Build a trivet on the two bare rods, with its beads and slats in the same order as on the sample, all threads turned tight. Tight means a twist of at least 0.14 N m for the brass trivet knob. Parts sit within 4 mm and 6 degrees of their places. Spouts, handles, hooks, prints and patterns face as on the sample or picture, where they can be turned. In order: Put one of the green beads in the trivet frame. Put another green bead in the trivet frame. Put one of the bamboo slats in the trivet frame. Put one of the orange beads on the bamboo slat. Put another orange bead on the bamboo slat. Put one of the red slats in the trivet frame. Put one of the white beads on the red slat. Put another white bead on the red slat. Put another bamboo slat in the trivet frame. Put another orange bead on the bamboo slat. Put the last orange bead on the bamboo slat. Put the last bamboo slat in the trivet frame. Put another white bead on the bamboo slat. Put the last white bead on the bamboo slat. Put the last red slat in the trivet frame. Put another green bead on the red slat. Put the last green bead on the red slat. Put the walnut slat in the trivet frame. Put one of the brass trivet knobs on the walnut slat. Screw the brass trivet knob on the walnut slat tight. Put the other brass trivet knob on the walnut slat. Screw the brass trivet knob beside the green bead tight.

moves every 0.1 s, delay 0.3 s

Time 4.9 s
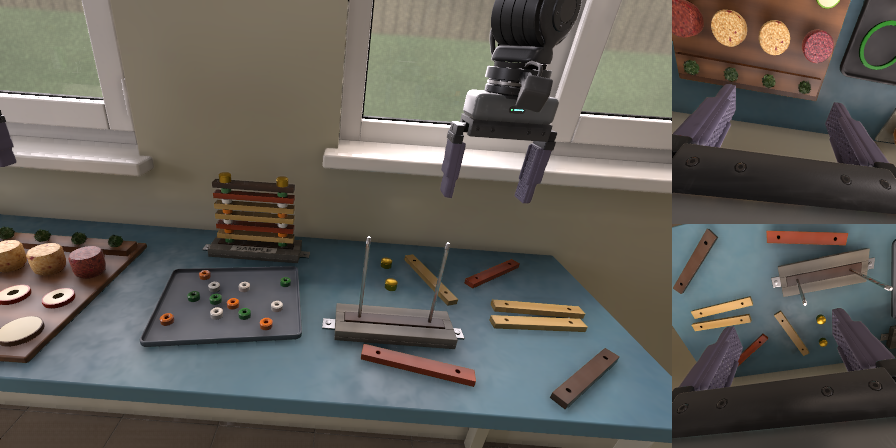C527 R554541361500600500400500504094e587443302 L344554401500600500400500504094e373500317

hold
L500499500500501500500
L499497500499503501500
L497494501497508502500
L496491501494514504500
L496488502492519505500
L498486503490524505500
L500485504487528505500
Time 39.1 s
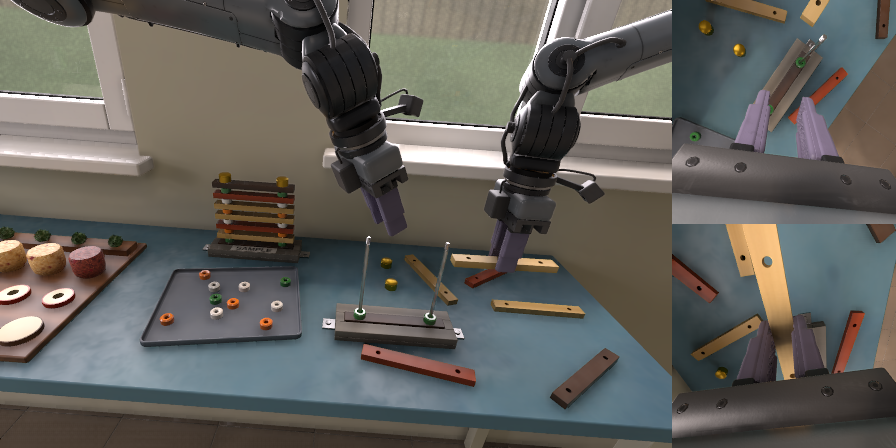C527 R571572370500600499499499400021e638472368 L521556364540590517539500408030e417482364

R456479498499501500500e447472522 L451524497
R456490497499501500500e451485515 L451526497
R458499498499501500500 L451526497
R470507498 L452525497
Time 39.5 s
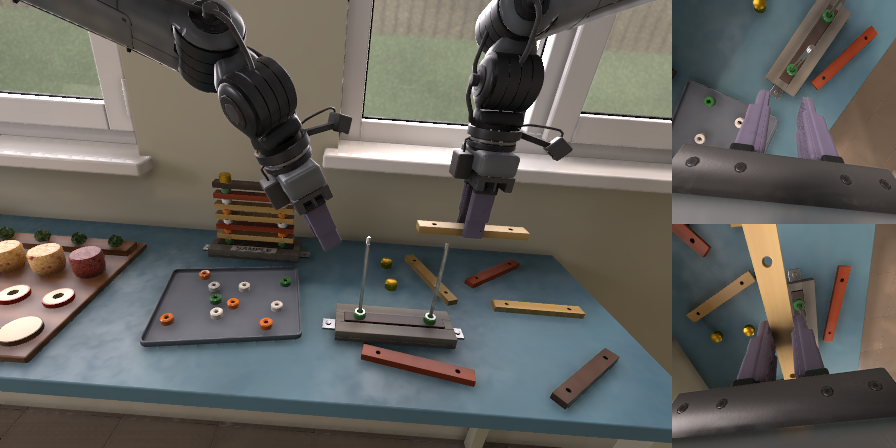C527 R554559370500600497497497400021e620461381 L498563363540590517539500408030e398474345

R484510499 L452525496
R494507500 L453526497
L453526498
L452525497
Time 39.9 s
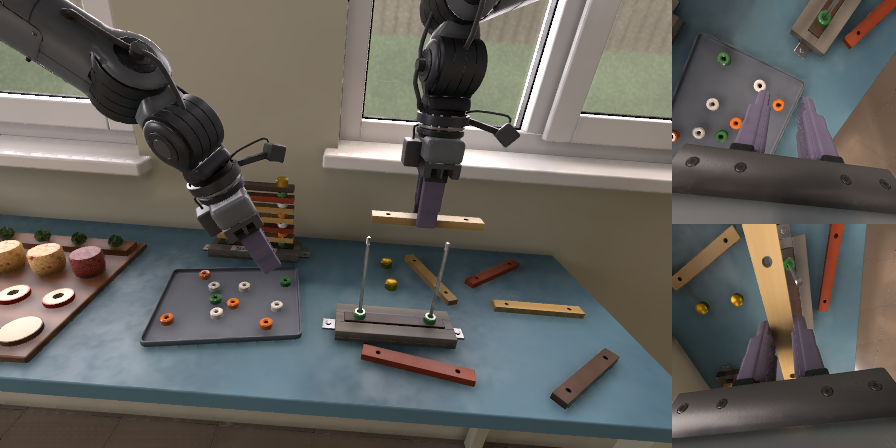C527 R537557369500600496496496400021e602458386 L476575362540590517539500408030e390467331

L453525497
L455527497
L461527498
L474523498
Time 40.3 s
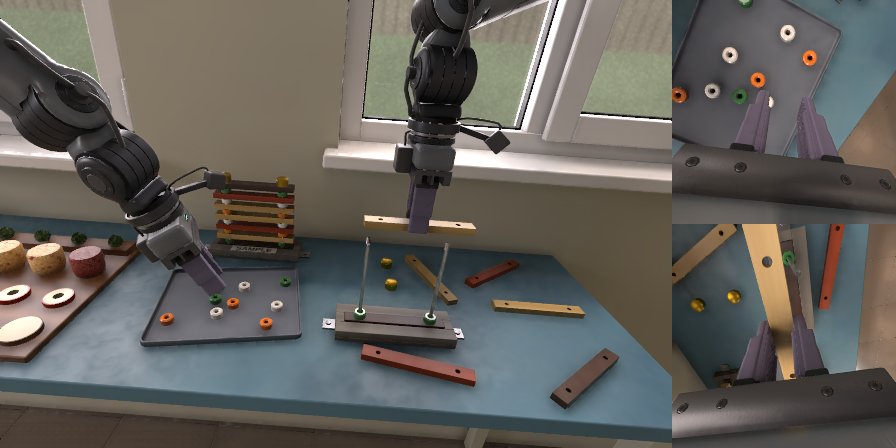C527 R535559370500600496496496400021e600460386 L455586362541590517539500408030e387464325

L486518499e504508508
L495510500
L499503501
R500500499
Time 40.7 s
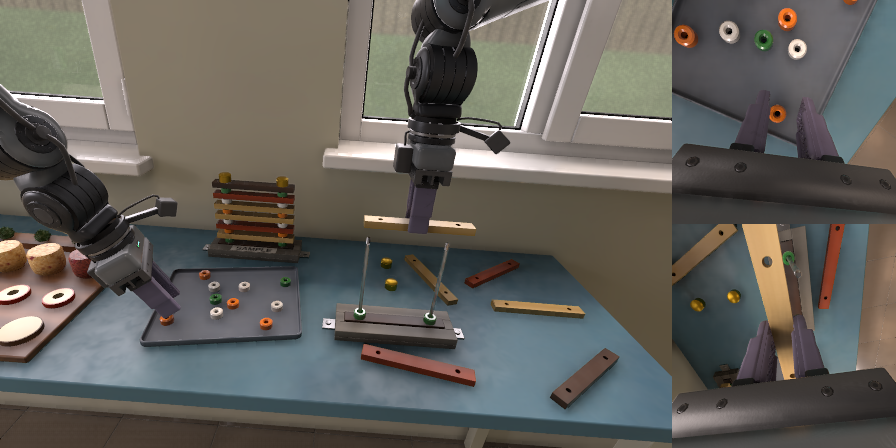C527 R535559370500600496496496400021e600460386 L439597361541590517539500408030e388466325

hold
hold
hold
R495501494
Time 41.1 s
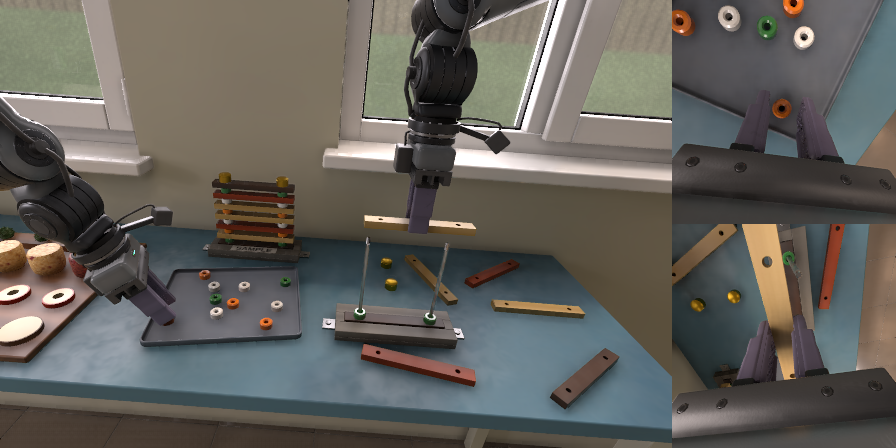C527 R535559369500600496496496400021e600460386 L437600361540590517539500408030e389468327

R490503489
R489503487
R491503489
R495503494
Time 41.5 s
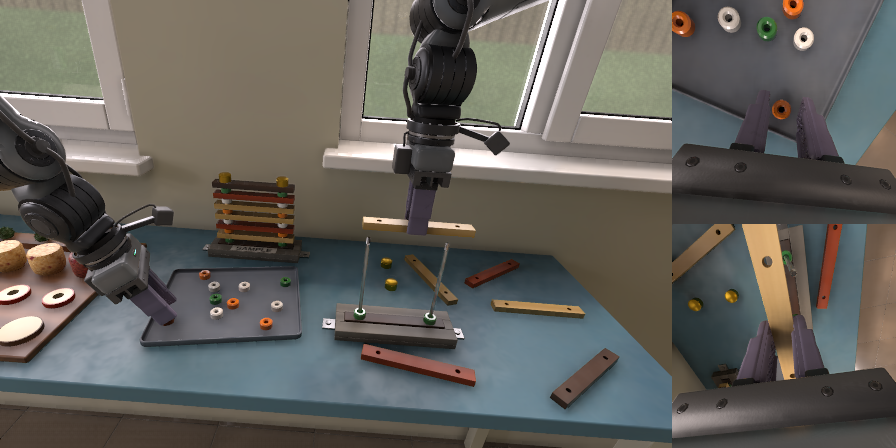C527 R534559369500600496496496400021e600460386 L438600361540590517539500408030e389467327

R499503498
R500503500
R500504500
hold
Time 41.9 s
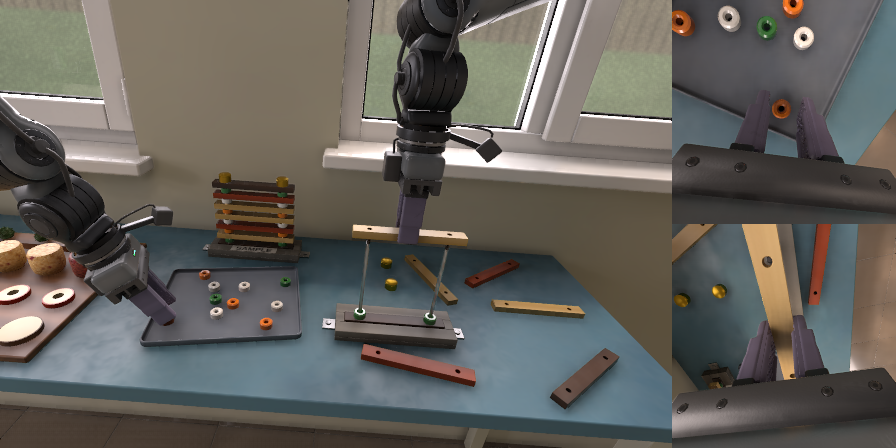C527 R530561364500600496496496400021e595463386 L438600361540590517539500408030e389467327

hold
hold
R500502501500500497500
R500504501500501495500
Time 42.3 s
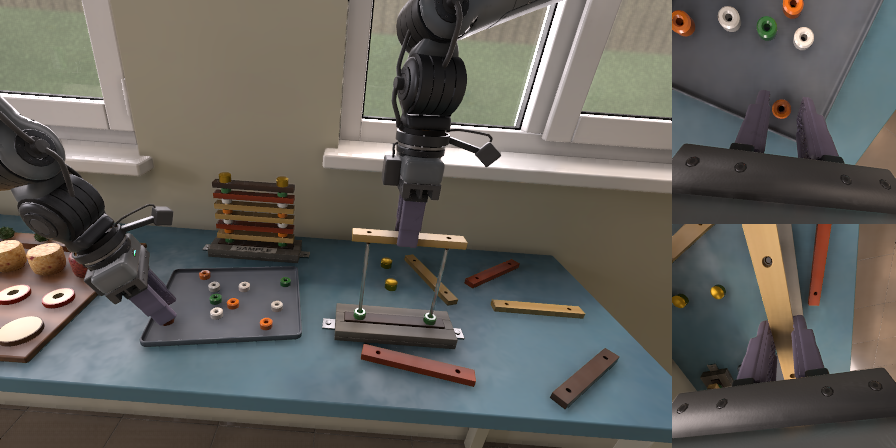C527 R530562364500600496496496400021e595463385 L438600361540590517539500408030e389467327

R499505501500500496500 L499500500
R500506500
R500508500
R500509500500500501500
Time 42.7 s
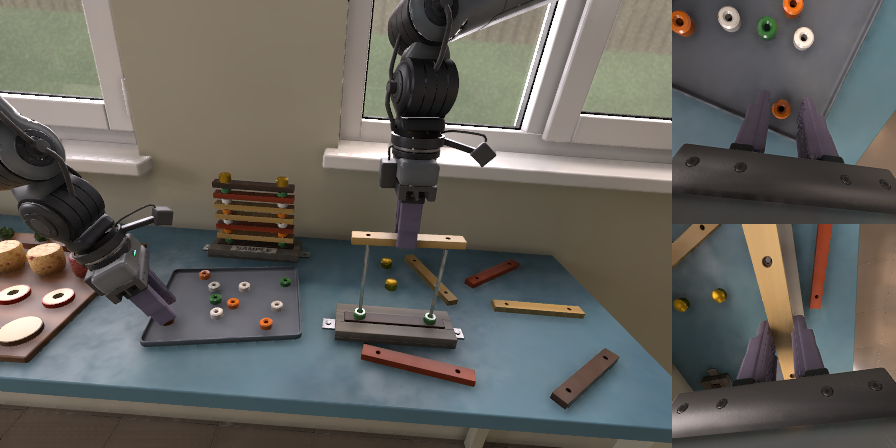C527 R530563364504600496495496400021e592464385 L437600361540590517539500408030e389467327

R500513500502500502500
R501517499503500503500
R500523499503500503500
R500529500502500503500e502514496
